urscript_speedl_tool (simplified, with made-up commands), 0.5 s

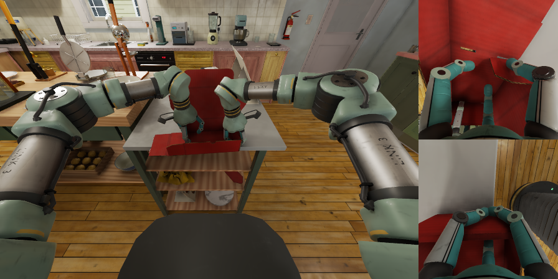R 129 421 450, 28 96 1, -44 14 -89, 4, tips 0 -6 145, 6 2 145, -15 9 145. L -83 398 473, 9 99 10, -79 1 61, 62, tips 0 45 146, 31 -19 146, -32 -18 146. Base. Head 0 42. Camera 1285, 0 67 74, 100 0 0

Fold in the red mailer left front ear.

right: speedl(in_tool([0.000, -0.001, 0.001, 0.00, 0.00, 0.00]), a=5)
right: rq_move(205)
right: set_thumb([0.000, 0.010, -0.011])
right: set_index([-0.009, -0.004, -0.013])
right: set_middle([0.011, -0.005, -0.014])
left: speedl(in_tool([0.112, -0.019, -0.086, 0.12, -0.12, 0.26]), a=5)
left: rq_move(119)
left: set_thumb([0.000, -0.003, 0.001])
left: set_index([-0.001, 0.003, 0.001])
left: set_middle([0.000, 0.000, 0.000])
set_base([0.000, 0.000, 0.000])
set_head([0.00, 0.00])
